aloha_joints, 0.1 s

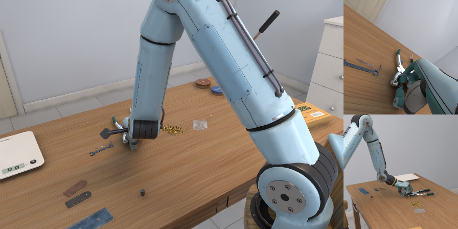R joints 26 34 2 133 42 -45 -12, 705 -367 4, 15 -26 -95, 48 -82 30, 7, tips 17 31 105, 19 61 108, 7 45 65, -10 42 57, -22 41 52. Torso joints 488. Camera 395 399 581, 18 -85 -50, -98 -21 0
[0.456, 0.600, 0.027, 2.316, 0.742, -0.787, -0.208, 0.07, 0.017, 0.031, 0.105, 0.019, 0.061, 0.108, 0.007, 0.045, 0.065, -0.010, 0.042, 0.057, -0.022, 0.041, 0.052, 0.488]

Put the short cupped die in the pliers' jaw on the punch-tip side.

[0.453, 0.586, 0.024, 2.320, 0.748, -0.783, -0.215, 0.12, 0.017, 0.026, 0.106, 0.018, 0.063, 0.108, 0.007, 0.044, 0.067, -0.010, 0.042, 0.058, -0.022, 0.041, 0.053, 0.488]
